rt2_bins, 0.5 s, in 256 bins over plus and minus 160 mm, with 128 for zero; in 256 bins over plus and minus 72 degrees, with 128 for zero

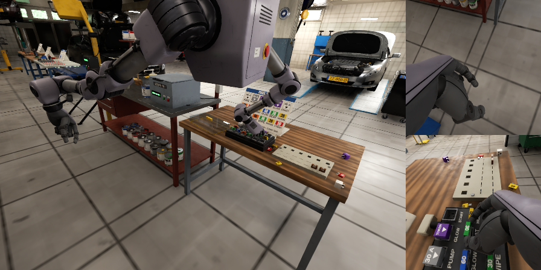R -17 -577 79, -7 -65 -76, -90 36 -23, 12, tips 14 29 124, 22 67 125, 5 45 62, -12 43 55, -28 40 51. L 598 259 217, -46 34 -82, -51 65 56, 24, tips 15 -20 124, 23 -73 125, 5 -44 74, -11 -40 66, -27 -38 59. Base. Camera -241 600 631, 43 -78 -46, -86 -50 4

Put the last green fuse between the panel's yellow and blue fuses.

0 128 128 127 128 128 128 255 128 128 128 128 128 128 128 128 128 128 128 128 128 128 128 128 128 128 128 128 128 192 128 128 128 128 128 128 128 128 128 128 128 128 128 128 128 128 128 128
